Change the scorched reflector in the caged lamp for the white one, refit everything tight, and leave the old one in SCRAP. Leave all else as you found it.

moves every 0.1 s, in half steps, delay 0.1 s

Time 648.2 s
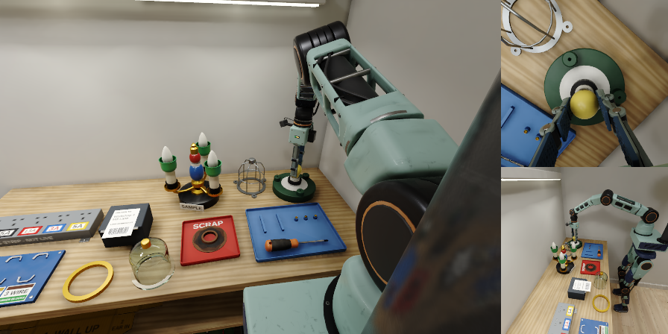C531 R546619451500600500554500584042e532510373

R500502500500608500500
R500502500500610500500
R500502500500610500500
R500502500500610500500e478516501
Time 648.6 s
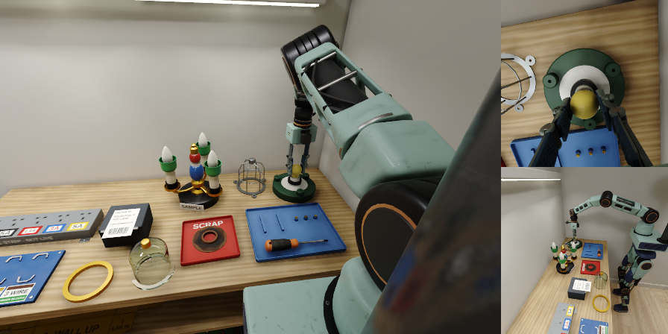C531 R546619451500600500599500516042e527512373

R500502500500608500500
R500502500501608502500
R502502499501608502500
R502502499500610500500
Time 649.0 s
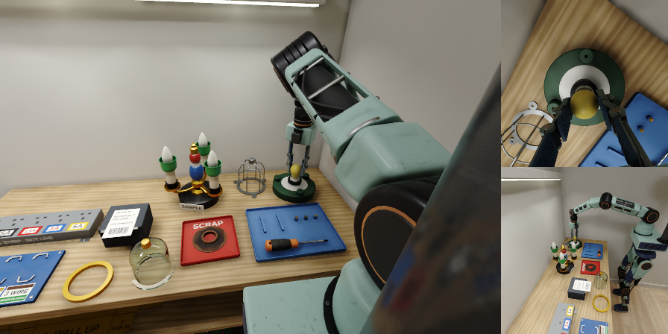C531 R546619451500600500579500438042e524515373

R502502499500610500500e482516499
R502502499500610500500
R500502500500610500500
R499502498500608500500
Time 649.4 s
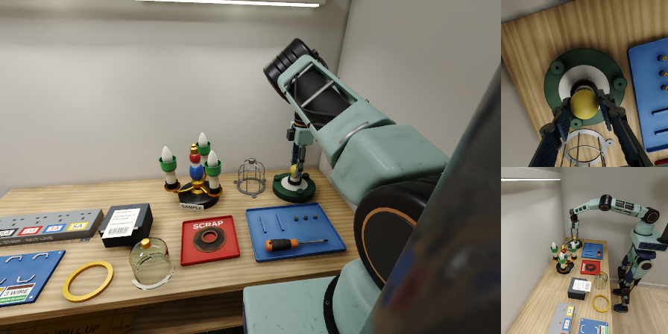C531 R546619451500600500507500400042e521518373

R499502498500608500500e480514496
R499502498500606500500
R499502498499592498500
R499502498499574498500
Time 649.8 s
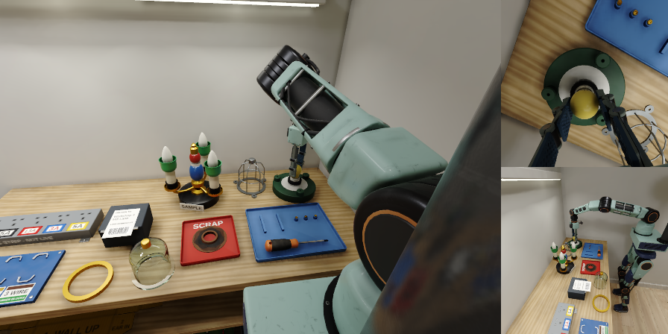C531 R546619451500600500433500426042e518521373

R499502498500558500500
R499502498500546500500
R499500498500526500494
hold
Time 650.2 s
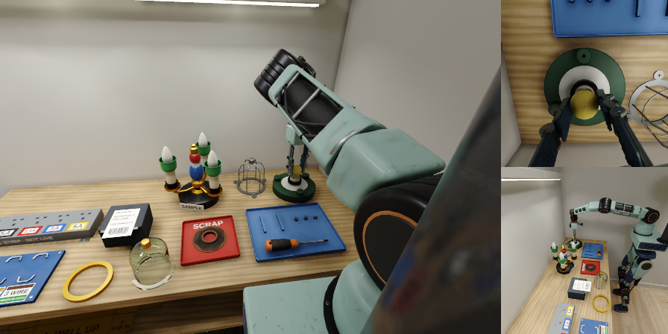C531 R546620451501600500406501465042e516522373

hold
hold
hold
R500500500500530500500
R500500500500554500500
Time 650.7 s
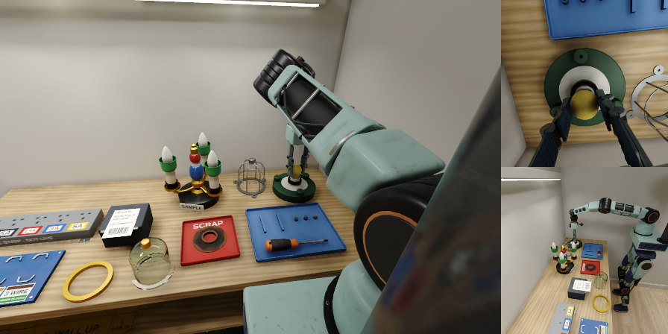C531 R547620451501600500405501468042e516522372

R498500501500542500500
hold
hold
R499500498
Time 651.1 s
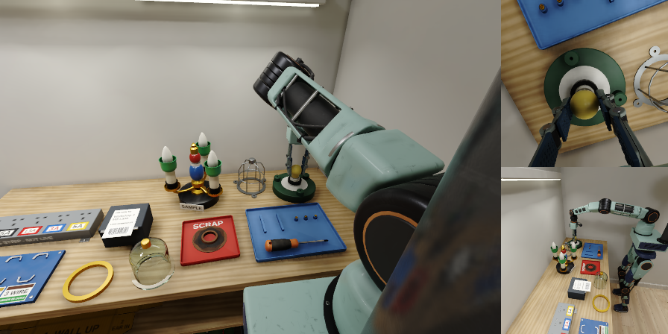C531 R546620451501600500400501491042e516523373

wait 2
R499500498500504500520
hold
R500500500
R501500502500500500500
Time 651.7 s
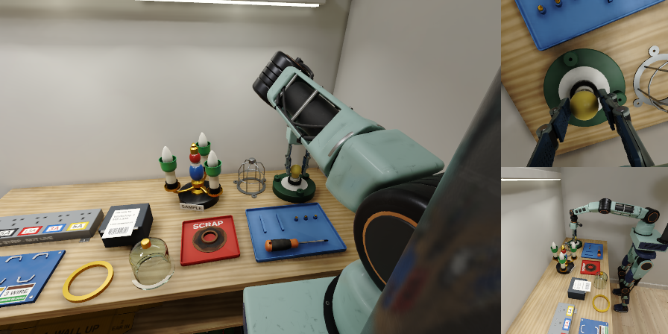C531 R546620451500600500400500492061e516523372

R501498502
R500486500
R502470499500500500540e493488494
R504450494500498500540
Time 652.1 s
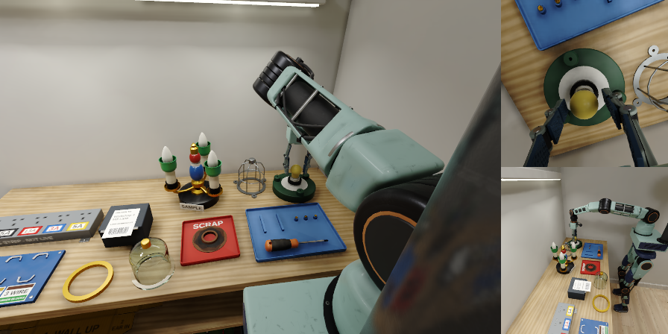C531 R546619451500600500400500492062e516522372

R508440488500494500540
R521444469500482500540
R531456448500472500540
R518466437498464501535
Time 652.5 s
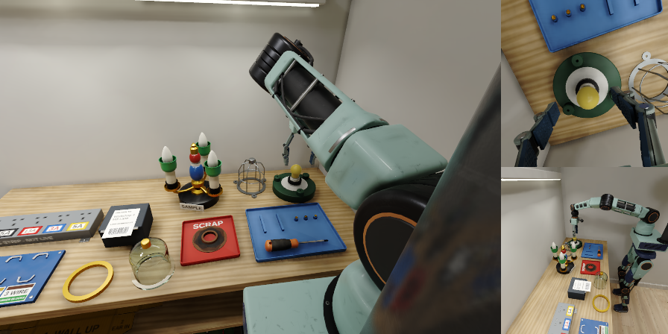C531 R550606446500600501402500483104e513510368

R492474433498458501500
R454486433499454498500e446450454
R425496431499452498500e436456446
R408500434497452499500e439460442
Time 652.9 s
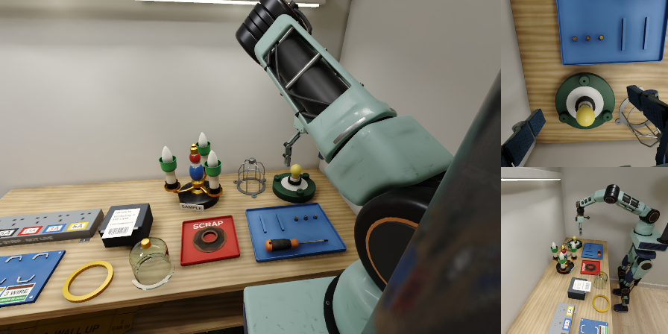C531 R547601433500600501410500456132e506500361

R407500435497450499500
R407500435497450499500
R406500433498450501500
R406500433498450501500
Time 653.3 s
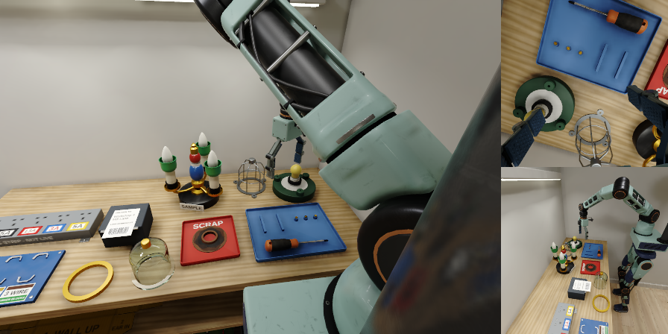C531 R527601418500600501433501426132e494490347

R406500433498450501500
R407500435500452500500e468474435
R407502435500452500500
R407502435497452499500
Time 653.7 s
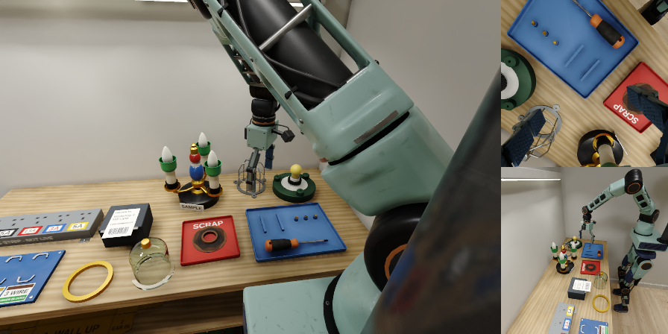C531 R504601402500600501470501405132e486481329

R406500433497450499500
R408500434498452501500
R408500434498452501500
R407500437498450501500
